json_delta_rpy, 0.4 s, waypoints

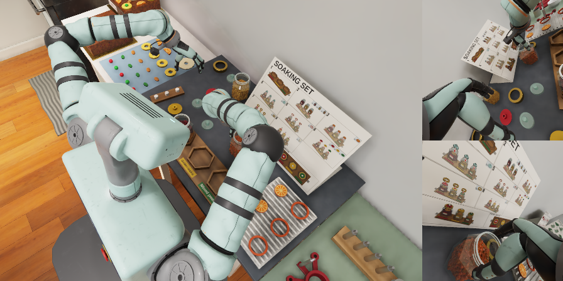R 483 64 945, 0 -1 -100, 67 -75 1, 66, tips 13 1 105, 18 81 107, 4 78 105. L 458 367 1053, 0 -1 -100, -76 65 0, 75, tips 12 5 104, 18 -83 105, 3 -83 105. Base. Camera 65 -283 1745, 33 42 -84, 80 -59 2

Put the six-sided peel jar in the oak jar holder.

{"right": {"position": {"x": -0.3, "y": 0.3, "z": 0.0}, "rotation": {"roll": 0.3, "pitch": 0.2, "yaw": 0.4}, "grip": 0.58, "thumb": {"thumb_x": 0.0, "thumb_y": 12.2, "thumb_z": -0.1}, "index": {"index_x": 0.0, "index_y": -0.2, "index_z": -0.1}, "middle": {"middle_x": 0.0, "middle_y": -5.7, "middle_z": 0.0}}, "left": {"position": {"x": -0.2, "y": 0.3, "z": 0.1}, "grip": 0.94, "thumb": {"thumb_x": 0.0, "thumb_y": 1.0, "thumb_z": 0.4}, "index": {"index_x": 0.0, "index_y": 0.1, "index_z": 0.0}, "middle": {"middle_x": 0.1, "middle_y": 0.0, "middle_z": 0.9}}, "base": {"forward": 0.4, "left": -0.2, "turn_left": 0.0}}
